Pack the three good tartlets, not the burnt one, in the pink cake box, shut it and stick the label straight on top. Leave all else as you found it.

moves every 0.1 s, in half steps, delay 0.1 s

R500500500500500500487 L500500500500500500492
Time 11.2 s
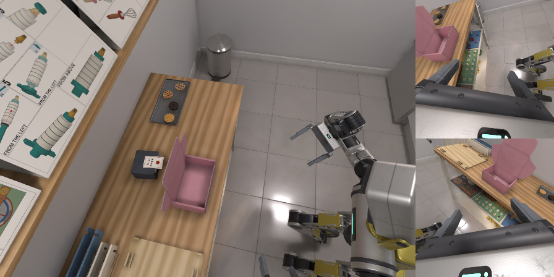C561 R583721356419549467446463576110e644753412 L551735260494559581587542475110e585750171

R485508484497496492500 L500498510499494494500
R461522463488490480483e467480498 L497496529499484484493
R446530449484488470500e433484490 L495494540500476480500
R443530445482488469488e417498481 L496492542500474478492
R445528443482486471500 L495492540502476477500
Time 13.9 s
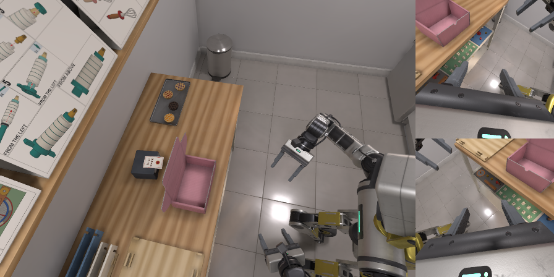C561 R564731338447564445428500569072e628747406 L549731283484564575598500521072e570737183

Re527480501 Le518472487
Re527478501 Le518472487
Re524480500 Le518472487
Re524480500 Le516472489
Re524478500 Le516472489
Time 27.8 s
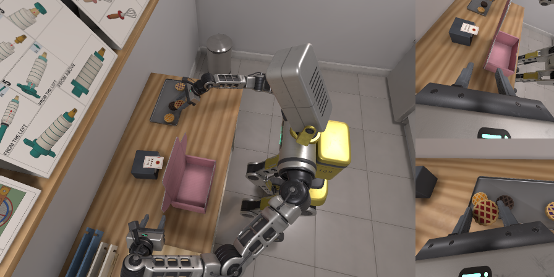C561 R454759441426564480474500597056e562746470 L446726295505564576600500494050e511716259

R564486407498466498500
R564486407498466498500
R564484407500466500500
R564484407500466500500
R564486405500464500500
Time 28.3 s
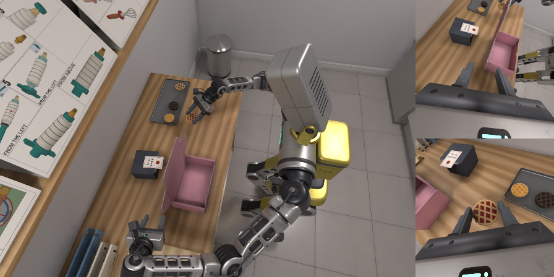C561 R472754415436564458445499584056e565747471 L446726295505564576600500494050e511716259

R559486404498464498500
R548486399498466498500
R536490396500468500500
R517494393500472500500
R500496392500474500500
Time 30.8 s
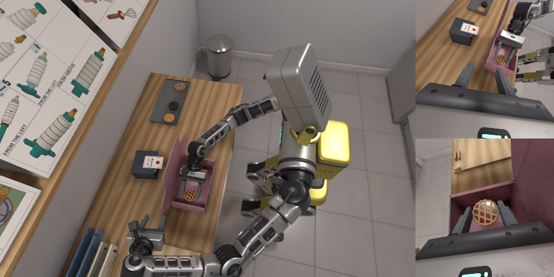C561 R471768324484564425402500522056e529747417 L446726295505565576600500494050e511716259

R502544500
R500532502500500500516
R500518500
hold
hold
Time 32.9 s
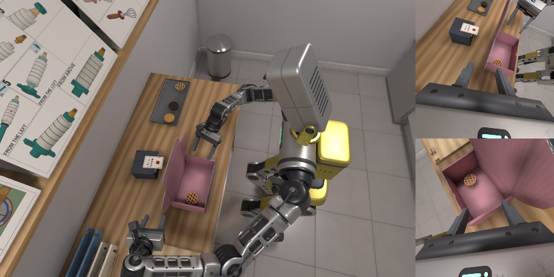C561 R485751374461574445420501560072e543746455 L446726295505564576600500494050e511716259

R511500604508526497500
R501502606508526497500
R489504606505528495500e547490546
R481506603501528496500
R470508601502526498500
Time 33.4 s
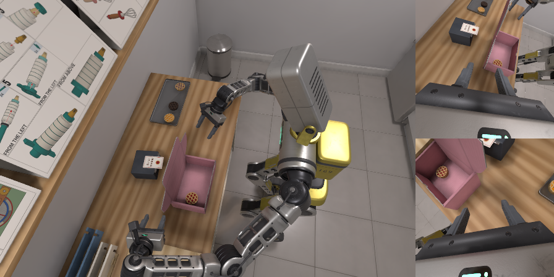C561 R484751403451578460438501578072e556743469 L446726295505564576600500494050e511716259

R461508599502526500500
R459510597502528500500
R459510597500528500500
R459508597500528500500
R459508597502528500500
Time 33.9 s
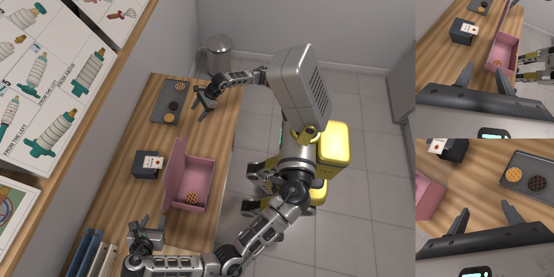C561 R473754431443578475460501592072e563740475 L446726295505564576600500494050e511716259

R459506597502528500500
R459508599500528500500
R459508599500528500500
R461506597502528500500
R461506595502528502500
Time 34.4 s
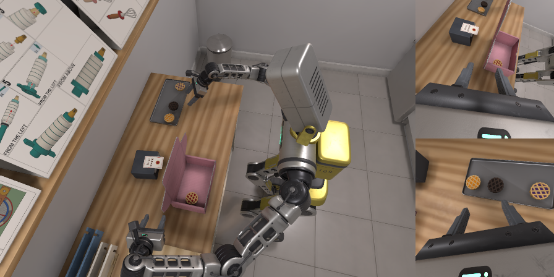C561 R462756458439579491486501599072e562737477 L446726295505565576600500494050e511716259

R461508597500528500500
R459508599500528500500
R461508597502526500500
R462508590502526500500
R465506584502524502500
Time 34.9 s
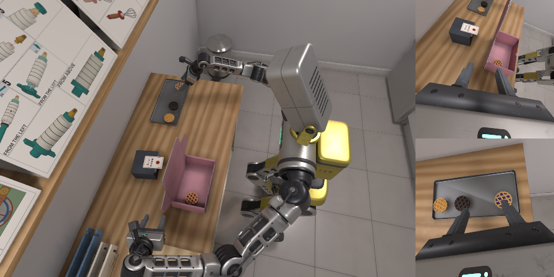C561 R452758483439579505510500600072e556734475 L446726295505565576600500494050e511716259

R475504562500518502500
R485502537500512500500
R493500516
R496500503
hold
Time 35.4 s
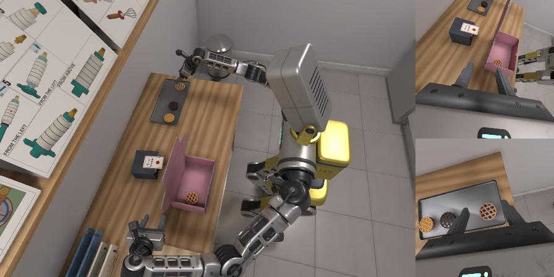C561 R447759495440579513522500598072e549731472 L446726295505565576600500494050e511716259

hold
R498532498
R496564499
R496572499
R496562499
R498552498
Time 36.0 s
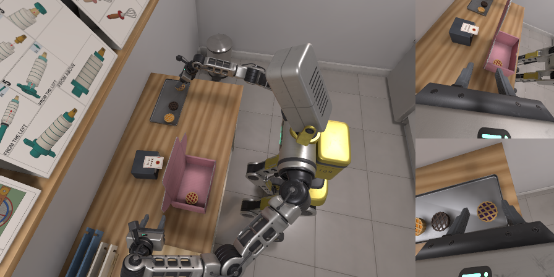C561 R446770495440579513522500598072e549734471 L446726295505565576600500494050e511716259

R500540500
R500522500
hold
hold
R500500500500500500497
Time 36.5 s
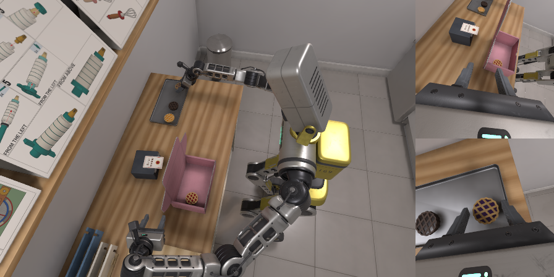C561 R446779494440579513522500598072e549737469 L446726295505565576600500494050e511716259

R500500500500500500496
hold
R500500500500500500497
hold
R500500500500500500497
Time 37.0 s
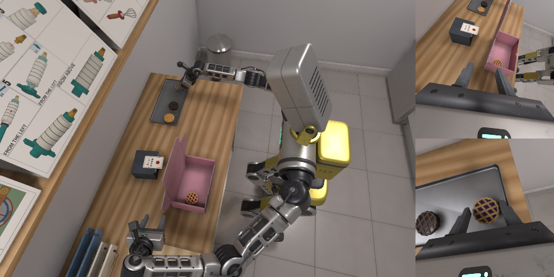C561 R446779494440579513522500598065e549737469 L446726295505565576600500494050e511716259

hold
R500500500500500500497
hold
R500500500500500500497
hold
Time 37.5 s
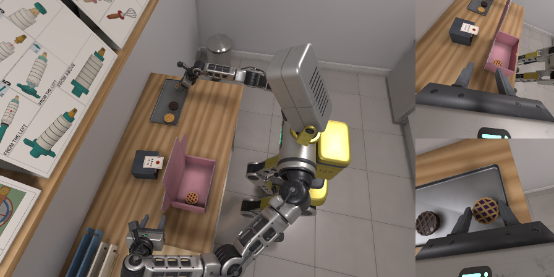C561 R446779494440579513522500598059e549737469 L446726295505565576600500494050e511716259

hold
R500500500500500500497
hold
R500500500500500500496
R500500500500500500509
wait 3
R500466500
R503436493500498500500e502488510
R511434473500492500500
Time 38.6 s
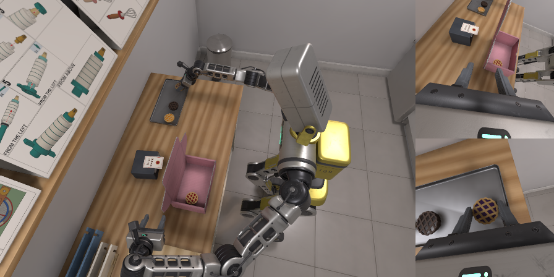C561 R446773494440579513521500598056e549735470 L446726295505565576600500494050e511716259

R519452452500486500500
R527470428500478500500
R536482410500472500500
R539486403500468500500
R539486401498468498500
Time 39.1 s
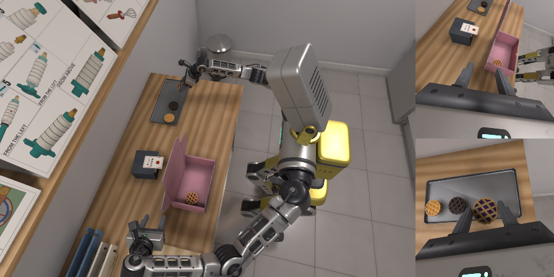C561 R452764479438579504506499600056e556737474 L446726295505564576600500494050e511716259

R541486401498468498500
R541488401500470500500
R541488401500470500500
R541486401498468498500
R541486401498468498500
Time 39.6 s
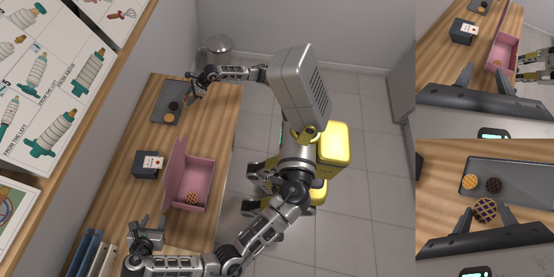C561 R464759449440579484474499597056e563739476 L446726295505564576600500494050e511716259

R541488401500468500500
R541486403500470500500
R541484403498470498500
R543486403500468498500
R541486403500468500500
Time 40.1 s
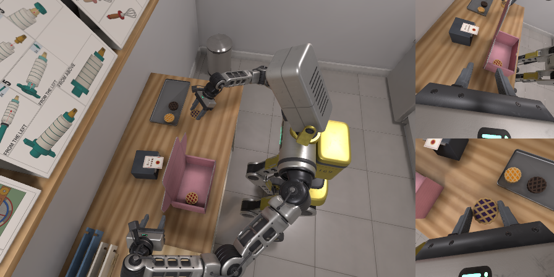C561 R476755422448579467447500585056e561740474 L446726295505565576600500494050e511716259

R539486401498470500500e471516473
R535486402500470500500
R528490399500470500500
R518492399500470500500
R505494397500470498500
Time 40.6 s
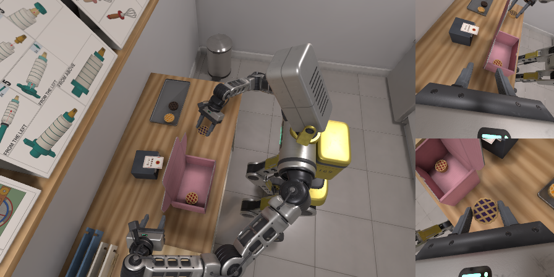C561 R485752397458579455426500568056e552743467 L446726295505565576600500494050e511716259

R495496397498470498500
R487498399498472500500
R479500400500474502500
R477500400500474502500
R478500402498474500500
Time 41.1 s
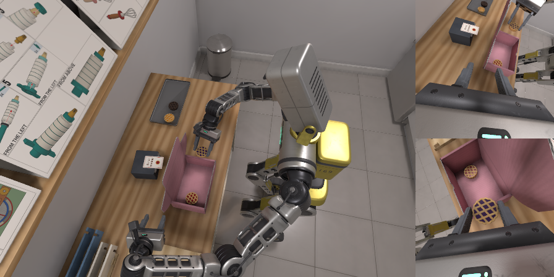C561 R483751368473579445411500545056e536743449 L446726295505565576600500494050e511716259

R479500406498474500500e459488422
R480502414500478500500e466486425
R484500438500484500500e478486445
R489500463498490500500
R495500483
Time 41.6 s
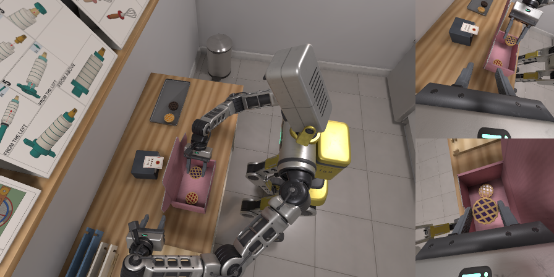C561 R478751344486579441403500524056e525738429 L446726295505565576600500494050e511716259

hold
hold
hold
hold
R492536491
R487574484
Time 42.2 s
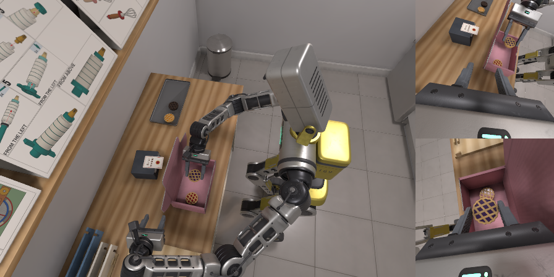C561 R477752342487578440402500522056e525739427 L446726295505565576600500494050e511716259

R489582486
R497574494500500502500
R500564500
R500556502
R500544500
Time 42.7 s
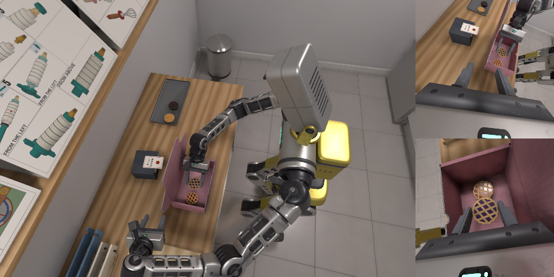C561 R475773339487579440402500522056e529746426 L446726295505565576600500494050e511716259

R500532500500500500516
R500516500
hold
hold
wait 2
R504454501
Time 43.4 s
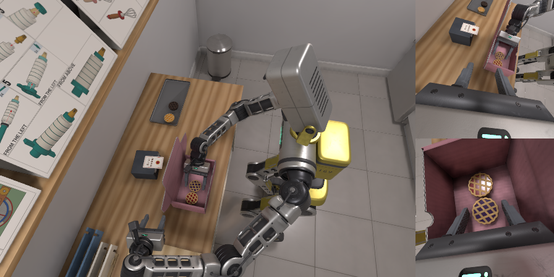C561 R475779339487579440402500522072e530748425 L446726295505565576600500494050e511716259

R507410503e483474505
R510396508
R513404518502504500500
R517430550504512497500
R521460580506518497500
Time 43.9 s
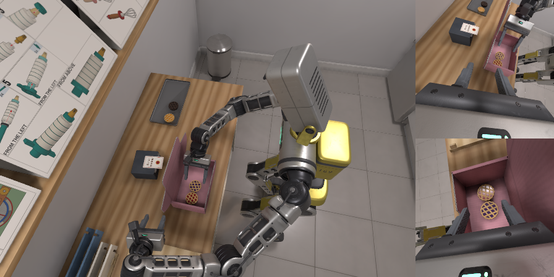C561 R478756343485579441403500524072e526740431 L446726295505564576600500494050e511716259

R522482596506520497500
R523492602508522497500e534508571
R523498603507522495500
R521498604507522495500
R515500605507524495500
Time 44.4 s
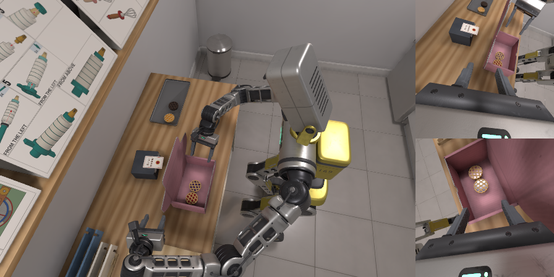C561 R484751367477583449409500542072e533741447 L446726295505564576600500494050e511716259

R508500606507526495500
R489504604507530495500
R467508598507534495500
R445510589507534493500
R431510580505534493500
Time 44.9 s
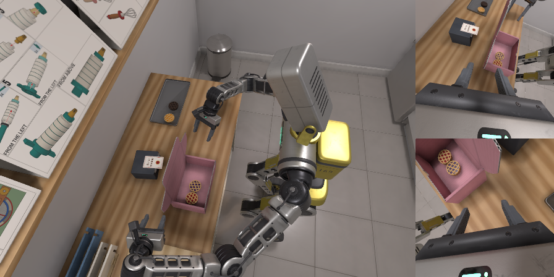C561 R482752396468587462424501565072e544738463 L446726295505564576600500494050e511716259

R424512573505536495500
R421514570505536495500e479490488
R421514568503534493500e474488482
R421512570503536495500e470482481
R421512570505536495500
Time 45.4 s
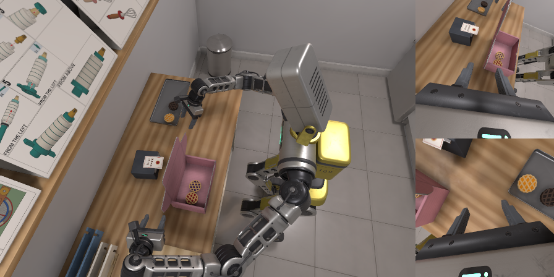C561 R462755417464590476450503586072e539734462 L446726295505565576600500494050e511716259

R421514568505534495500
R425514565505534495500
R432512559505532495500
R449508544504522497500
R469504528504514499500
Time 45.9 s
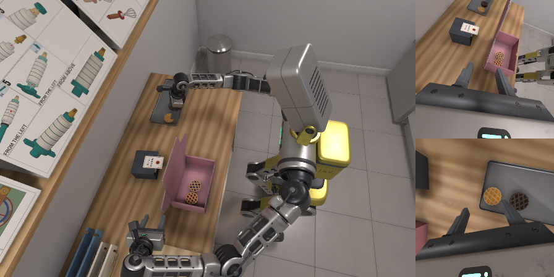C561 R440759437465593493483501598072e527724452 L446726295505565576600500494050e511716259

R484502513
hold
hold
hold
R495532497
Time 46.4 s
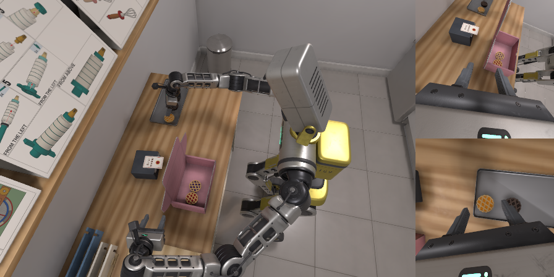C561 R437759439465593495487500599072e526723451 L446726295505565576600500494050e511716259

R491560494
R491568494
R493558493
R497548496
R500536498
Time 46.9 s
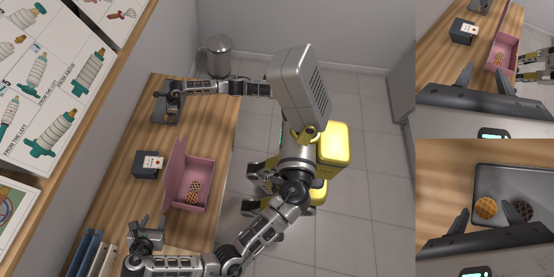C561 R435774438465593495487500599072e526727447 L446726295505565576600500494050e511716259

R500520500
hold
R500500500
R500500500500500500497
R500500500500502500496
